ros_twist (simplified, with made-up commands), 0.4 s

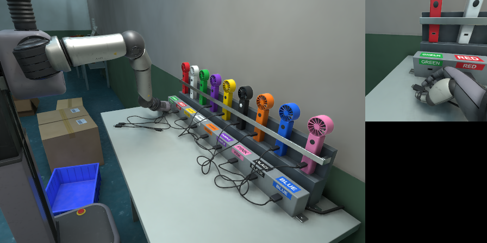R 564 71 811, 21 70 -68, 96 -28 0, 8, tips 13 24 104, 13 53 105, 6 36 62, -8 34 55. Base. Camera 107 -941 1269, 45 78 -43, 87 -49 1

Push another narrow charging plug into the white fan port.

twist: {linear: {x: 0.000, y: -0.001, z: -0.001}, angular: {x: 0.00, y: 0.00, z: 0.01}}
gripper: {position: 0.001}
thumb: {thumb_x: 0.000, thumb_y: 0.013, thumb_z: 0.002}
index: {index_x: 0.002, index_y: -0.016, index_z: 0.001}
middle: {middle_x: 0.000, middle_y: 0.000, middle_z: 0.000}
ring: {ring_x: 0.000, ring_y: 0.000, ring_z: 0.003}
cmd_vel: {linear: {x: 0.000, y: 0.000}, angular: {z: 0.000}}
